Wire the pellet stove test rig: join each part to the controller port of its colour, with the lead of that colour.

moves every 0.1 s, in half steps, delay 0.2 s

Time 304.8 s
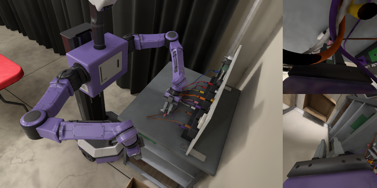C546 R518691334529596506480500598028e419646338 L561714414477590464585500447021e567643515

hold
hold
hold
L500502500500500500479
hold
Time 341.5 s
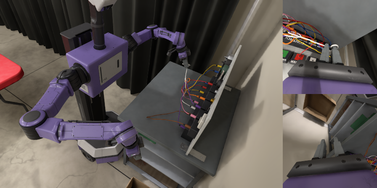C546 R517691333529596506480500598028e418646338 L600679493547588492516501599012e539657570

L586492446502538501500
L589502442500540500500
L587514441500538500500
L583524443500536500500
L576528448500528500500
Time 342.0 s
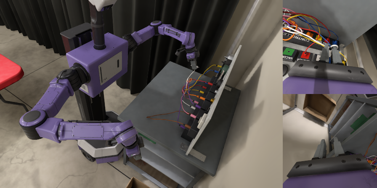C546 R517691333529596506480500598028e418646338 L614677485543589484535500593012e546646564

L566528455500522500500e535476449
L548522464
L533516475
L520510485
L512506491
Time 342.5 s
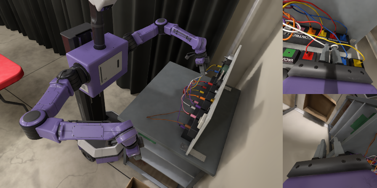C546 R517691333529596506480500598028e418646338 L628682476539589476551500586012e553638554

hold
hold
hold
hold
L517498491
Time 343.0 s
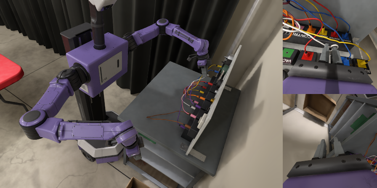C546 R517691333529596506480500598028e418646338 L630683474539589476553500585012e554638551

L535498479501502498500
L545498472
L544500471
L536500477
L528498484
L519498489
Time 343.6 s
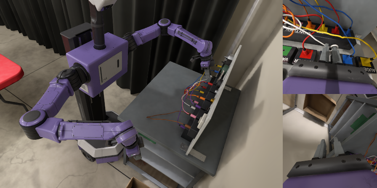C546 R517691333529596506480500598028e418646338 L636683471539589476553500585012e557635546

hold
hold
hold
hold
L509500495497500498500
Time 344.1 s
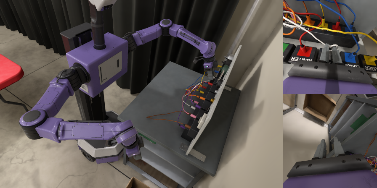C546 R517691333529596506480500598028e418646338 L639683469539589476553500585012e559634542

L515500491497500495500
L516500490
L515500491
hold
hold
hold
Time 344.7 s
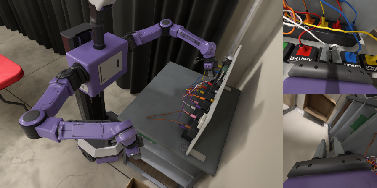C546 R517690333529596506480500598028e418646338 L640683468540588475553500585012e559634541

hold
L511500493
L515500491
L516500490
L519500489
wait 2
